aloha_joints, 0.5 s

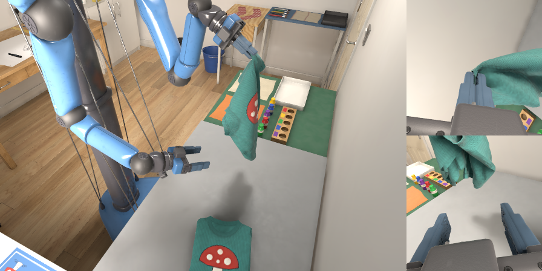R joints 8 -20 103 76 -54 -87, 446 -90 228, 66 70 -27, 72 -69 0, 72. L joints -21 22 143 -10 -105 -77, 542 80 582, 86 -15 -50, -51 -9 -85, 4. Torso joints 844. Base. Camera 712 -698 958, -29 67 -68, 92 40 1
[-0.364, 0.386, 2.493, -0.174, -1.830, -1.340, 0.04, 0.135, -0.354, 1.798, 1.328, -0.935, -1.526, 0.77, 0.844, 0.000, 0.000, 0.000]

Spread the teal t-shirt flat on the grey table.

[-0.364, 0.385, 2.493, -0.174, -1.829, -1.340, 0.00, 0.135, -0.349, 1.781, 1.349, -0.947, -1.557, 0.73, 0.844, 0.000, 0.000, 0.000]
